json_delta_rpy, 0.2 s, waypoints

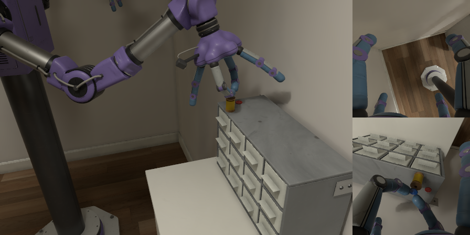R 773 -459 1098, 34 -17 -92, 46 89 1, 14, tips 0 -16 163, 133 0 168, -1 18 164, -131 0 169. L 464 403 1277, 35 -4 -93, 56 -79 25, 195, tips 0 110 179, 110 0 179, 0 -110 179, -110 0 179. Camera 559 -1203 1439, 5 88 -47, 99 -9 -6

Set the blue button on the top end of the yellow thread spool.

{"right": {"position": {"x": -3.7, "y": 2.8, "z": -7.6}, "rotation": {"roll": 0.2, "pitch": 0.4, "yaw": 0.2}, "grip": 0.00, "thumb": {"thumb_x": 0.0, "thumb_y": 2.7, "thumb_z": -3.1}, "index": {"index_x": -1.9, "index_y": 0.0, "index_z": 1.0}, "middle": {"middle_x": 0.0, "middle_y": -5.5, "middle_z": -4.0}, "ring": {"ring_x": 2.7, "ring_y": 0.0, "ring_z": 1.6}}, "left": {"position": {"x": 0.0, "y": 0.0, "z": -0.1}}}
